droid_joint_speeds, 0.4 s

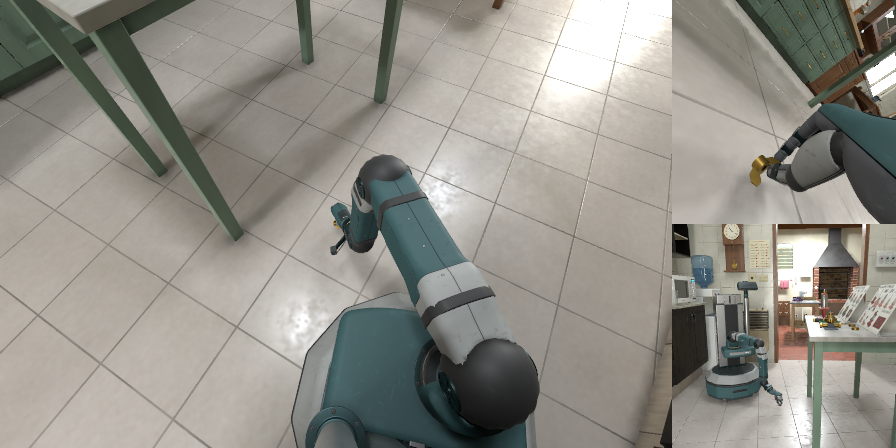R joints -30 88 91 -54 -9, 542 291 53, 33 9 -94, 75 58 32, 0, tips 15 37 124, 16 58 125, 7 45 62. Torso joints 108. Base. Head 12 62. Camera 3 187 1041, 46 10 -88, 21 -98 0

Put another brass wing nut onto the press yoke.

[-0.06, -0.03, -0.01, 0.07, -0.64, 1.00, 0.000, 0.000, 0.000, 0.000, 0.000, 0.000, 0.000, 0.000, 0.000, 0.000, 0.000, 0.000, 0.000, 0.00, 0.00]
